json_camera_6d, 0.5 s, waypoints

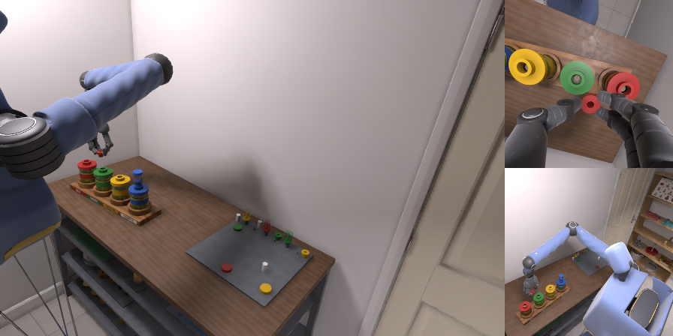R -769 -87 1620, -12 89 44, -92 -27 28, 23, tips 0 -23 176, 15 23 177, -15 22 178. Base. Camera 951, 10 -89 -44
{"arm": {"position": [-0.769, -0.087, 1.620], "rotation": [-0.371, 0.371, -0.852, -0.920, -0.269, 0.284], "gripper": 0.023, "thumb": [0.000, -0.023, 0.176], "index": [0.015, 0.023, 0.177], "middle": [-0.015, 0.022, 0.178]}, "base": [0.000, 0.000, 0.000]}

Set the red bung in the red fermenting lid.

{"arm": {"position": [-0.861, -0.084, 1.653], "rotation": [-0.472, 0.344, -0.812, -0.872, -0.315, 0.374], "gripper": 0.009, "thumb": [0.000, -0.012, 0.172], "index": [0.015, 0.015, 0.175], "middle": [-0.015, 0.014, 0.175]}, "base": [0.000, 0.000, 0.000]}
